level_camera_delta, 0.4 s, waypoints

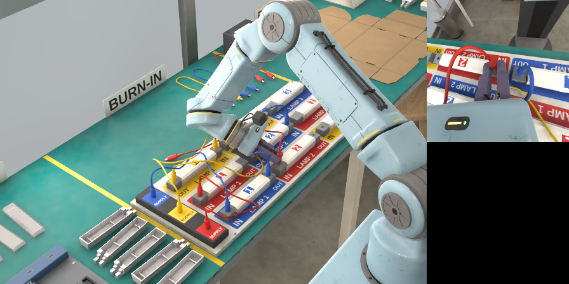R 111 894 1099, 83 46 -31, -35 -1 -94, 10. Base. Camera 1750, -2 61 79, 100 4 0

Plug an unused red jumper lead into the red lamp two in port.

R500507500501500500490 B500500500
